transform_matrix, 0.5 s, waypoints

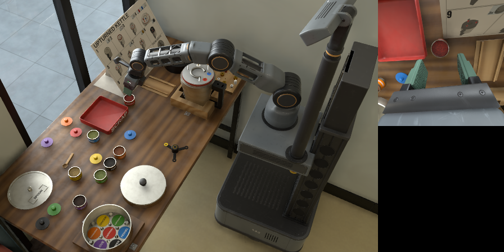R 704 165 112, 31 1 -95, 3 -100 0, 62. Base. Camera -59 1211 1420, 26 -57 -78, -91 -42 0
matrix: 0.951 0.033 0.308 0.704 0.032 -0.999 0.009 0.165 0.308 0.002 -0.951 0.112; gripper: 0.062
base: 0.000 0.000 0.000

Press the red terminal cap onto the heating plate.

matrix: 0.940 0.038 0.339 0.719 0.036 -0.999 0.014 0.172 0.339 -0.001 -0.941 0.065
